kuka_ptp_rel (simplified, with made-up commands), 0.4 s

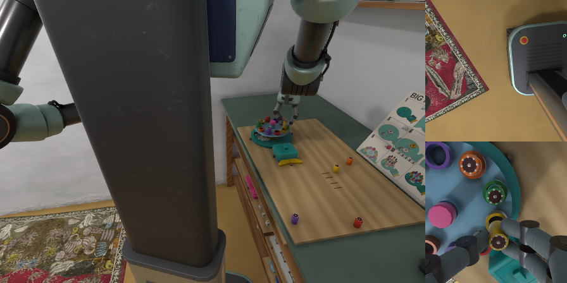R joints 32 -1 52 -1 -85 104, 578 -231 120, -1 0 -100, -23 -97 0, 9, tips 0 -14 145, 12 12 146, -12 12 147. L joints -48 16 127 11 -77 90, 160 282 110, 0 0 -100, -17 -99 0, 126, tips 0 75 145, 12 -74 147, -12 -74 147. Torso joints 919. Base. Camera -372 -173 608, 81 24 -54, 26 -97 -4

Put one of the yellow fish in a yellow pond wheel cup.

R: PTP_REL {A1 -0.06, A2 -0.12, A3 -2.16, A4 -0.25, A5 2.64, A6 0.13}
R: GRIP(0.0)
R: SET_middle({middle_x 0.0, middle_y -1.6, middle_z -0.8})
